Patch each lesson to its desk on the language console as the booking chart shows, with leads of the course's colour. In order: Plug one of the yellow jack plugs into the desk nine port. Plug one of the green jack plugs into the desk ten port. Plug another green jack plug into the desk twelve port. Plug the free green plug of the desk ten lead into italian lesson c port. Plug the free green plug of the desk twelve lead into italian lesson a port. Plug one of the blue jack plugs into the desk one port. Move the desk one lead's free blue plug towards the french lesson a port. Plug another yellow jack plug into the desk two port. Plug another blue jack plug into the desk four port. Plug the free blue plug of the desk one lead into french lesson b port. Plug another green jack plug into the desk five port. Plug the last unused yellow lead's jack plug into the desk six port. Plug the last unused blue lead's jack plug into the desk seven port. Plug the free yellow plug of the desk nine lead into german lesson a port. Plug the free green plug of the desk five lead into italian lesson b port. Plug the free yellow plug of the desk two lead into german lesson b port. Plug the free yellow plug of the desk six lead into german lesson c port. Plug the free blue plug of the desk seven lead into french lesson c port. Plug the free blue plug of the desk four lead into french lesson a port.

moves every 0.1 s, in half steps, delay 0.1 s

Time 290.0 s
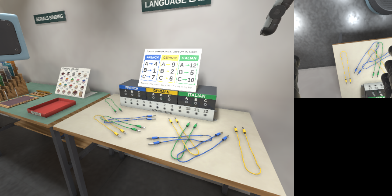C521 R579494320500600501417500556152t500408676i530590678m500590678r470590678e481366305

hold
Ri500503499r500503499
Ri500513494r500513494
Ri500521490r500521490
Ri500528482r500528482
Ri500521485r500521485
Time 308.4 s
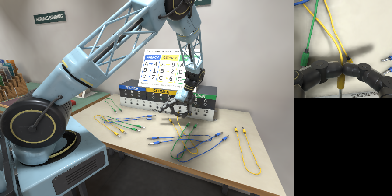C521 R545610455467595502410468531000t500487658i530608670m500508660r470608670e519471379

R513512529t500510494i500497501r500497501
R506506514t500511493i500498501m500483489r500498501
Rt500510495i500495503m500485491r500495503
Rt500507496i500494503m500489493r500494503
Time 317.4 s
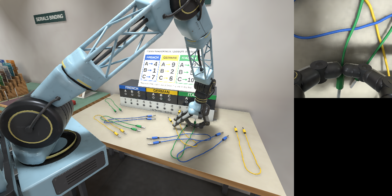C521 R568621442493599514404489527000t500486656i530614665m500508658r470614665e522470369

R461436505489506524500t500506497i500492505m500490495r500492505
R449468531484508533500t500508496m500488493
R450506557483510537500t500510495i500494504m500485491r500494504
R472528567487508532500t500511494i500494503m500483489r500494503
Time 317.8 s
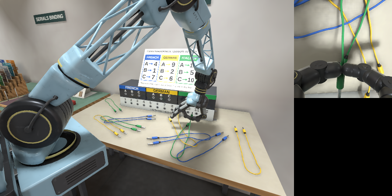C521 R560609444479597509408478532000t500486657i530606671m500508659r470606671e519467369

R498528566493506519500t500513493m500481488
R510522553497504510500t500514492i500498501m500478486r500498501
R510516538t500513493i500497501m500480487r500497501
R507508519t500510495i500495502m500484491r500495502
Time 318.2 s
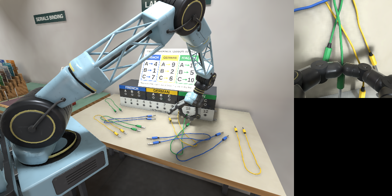C521 R557615457464593504414466538000t500487657i530600674m500508660r470600674e526481380

Rt500507496i500495502m500489494r500495502
Ri500496502r500496502
hold
R499500502t500505497i500501500m500492496r500501500
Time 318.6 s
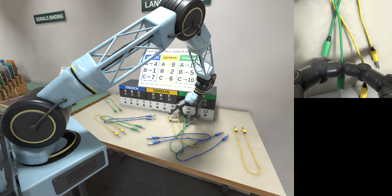C521 R558616459464593504414465538000t500487658i530595676m500508660r470595676e527483381

R504502509501498498500t500504498i500507496m500494497r500507496
R507504519i500511494r500511494
R507508525i500512493r500512493
R507508525502500499500
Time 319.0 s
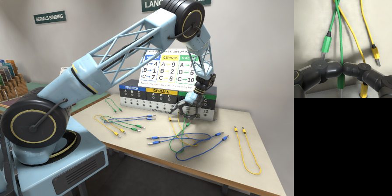C521 R559616462465593504414466538000t500487658i530602673m500508661r470602673e527485383

R506500514512500495500t500505497i500504498m500493496r500504498
R505492506524502490500i500500501m500492495r500500501
R504488499528502489500t500506497i500498501m500491495r500498501
R502492501528502489500i500498501r500498501
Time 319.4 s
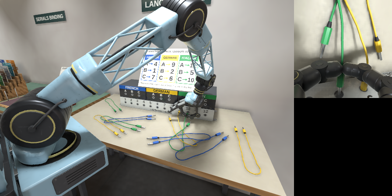C521 R561616465469594514413466535000t500487659i530608670m500508661r470608670e528484380

R503496503519502493500t500507496i500501499r500501499
R503496505i500502499m500490494r500502499
R502498507t500508495i500502499m500489493r500502499
Ri500501499m500488493r500501499
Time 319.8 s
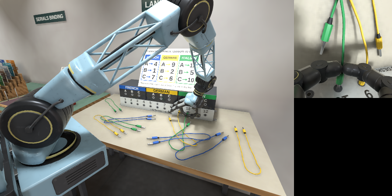C521 R561616465473593524411466532000t500486659i530608670m500508661r470608670e528481372

Rt500509494m500487492
hold
R501498502t500510493m500486491
R505498512i500499501m500485491r500499501
R510498524
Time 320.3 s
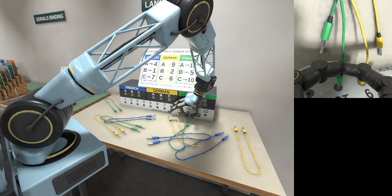C521 R561616466473593524411466532000t500486659i530608669m500508661r470608669e529481372

R512498531t500511493i500497502m500484490r500497502
R513496533
R510498524t500512492i500497502m500482488r500497502
hold
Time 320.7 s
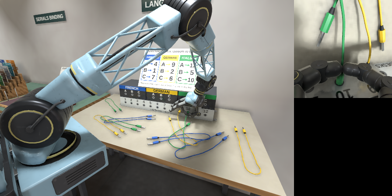C521 R563616469473593524412466532000t500486659i530606671m500508661r470606671e529484375

Rt500513491i500497502m500481487r500497502
hold
R504496514t500514491i500497501m500479486r500497501
R500496506
R497496497t500515490i500497501m500478485r500497501
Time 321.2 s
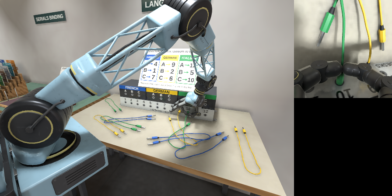C521 R563616469473593524412466532000t500486659i530602673m500508661r470602673e529484375

Ri500497502m500477484r500497502e495492503
R497498497t500516489i500496502r500496502
Rt500517489m500476483
hold
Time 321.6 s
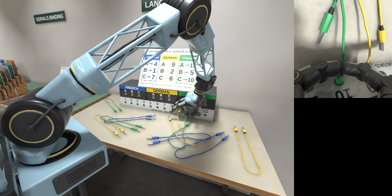C521 R563616469473593525411466532000t500486660i530599675m500508661r470599675e529482375

Ri500498501r500498501
R498498499t500511491i500506497m500484488r500506497
Rt500501496i500519489m500499495r500519489
R499498498t500494498i500522486m500509499r500522486
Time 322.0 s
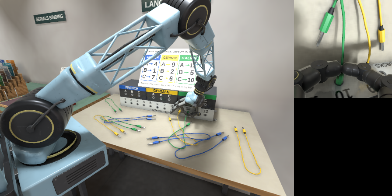C521 R563616469473593525412466532000t500486660i530599674m500508661r470599674e529482375

R496494491t500493498i500519487m500512499r500519487
R488480476500506500500t500493500i500514489m500512501r500514489
R479466463498514499500t500496500m500506501
R458454457499534498500t500499500e461426447
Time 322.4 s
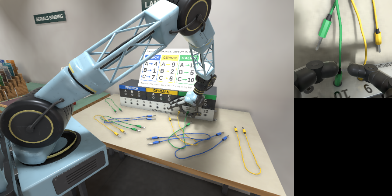C521 R561613466474593525413466535016t500480658i530622659m500519660r470622659e528480373

R437450459499552496500m500499500e450414434
R425454466497558495500m500499500e441416446
R421460477497556497500e431420474
R418468487496554499500
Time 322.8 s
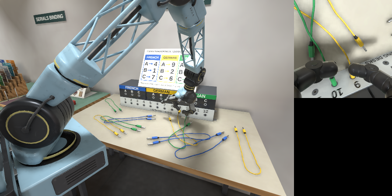C521 R548604458487594531430470565016t500479657i530625657m500519660r470625657e517463362

R415468492496554499500
R417472499496552499500
R422476505496548499500e404444539
R427480506496546499500e413456535
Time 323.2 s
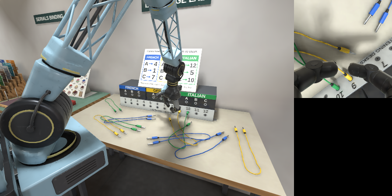C521 R531597457501595531461472588016t500479658i530625657m500519660r470625657e496446367

R433484508496542499500e419464537
R437486511496538499500e423472536
R440486512494538498500e428476533
R440486512496538501500e430480532
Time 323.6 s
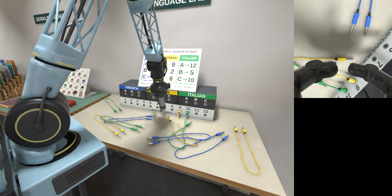C521 R517594459511596527490474596016t500479658i530625657m500519660r470625657e479438375

R440488514496538501500e433484531
R439488516496538501500e440488528
R438490520496538499500e447490526
R437490524496538499500e455494525
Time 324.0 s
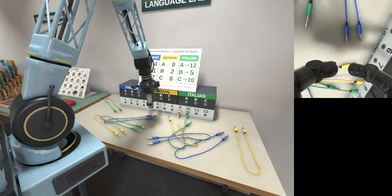C521 R504591462517597520518477596016t500479658i530625657m500519660r470625657e465435381

R435492523496540501500e464498523
R434492527498542501500e468500526
R431494530498544501500e464504531
R428494533497546503500
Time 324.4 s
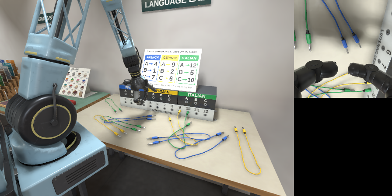C521 R490590467521597512546479586016t500479658i530625657m500519660r470625657e456434386

R420494539497550503500
R414496546497554503500
R410500553497556503500
R411502558496558505500
